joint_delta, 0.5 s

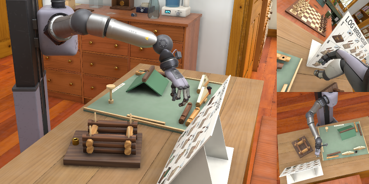R joints 133 59 22 64 -82 -54 52, 530 -534 144, -6 10 -99, 58 -80 -11, 27, tips 13 20 105, 20 59 105, 5 59 106, -9 33 55. Torso joints 732. Base. Camera 325 -1662 643, 5 92 -38, 100 -5 2

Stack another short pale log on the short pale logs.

R381392593428620511356500t499500500i500500500m500500500r500500500 B500500500
